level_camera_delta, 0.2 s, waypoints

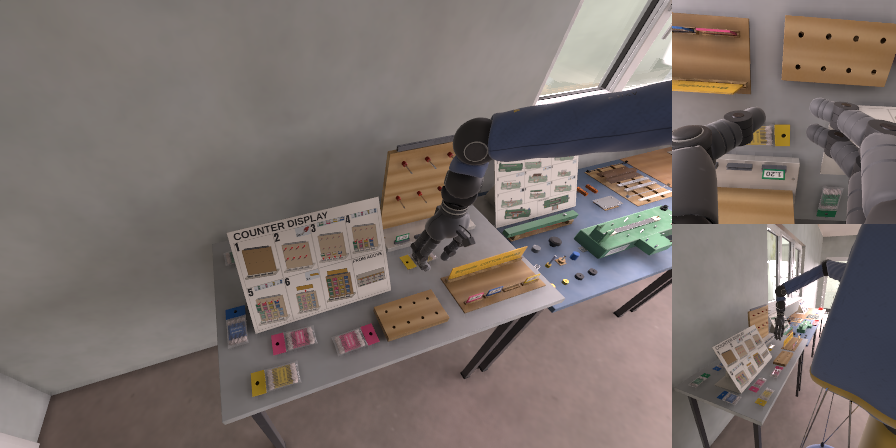R 276 661 531, 0 100 0, -95 0 -32, 45, tips 0 -31 177, 15 36 178, -15 36 178. Base. Camera 1595, 0 70 71, 100 0 0

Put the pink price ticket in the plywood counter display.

R500500500500500500543t500474501i500523501m500523501
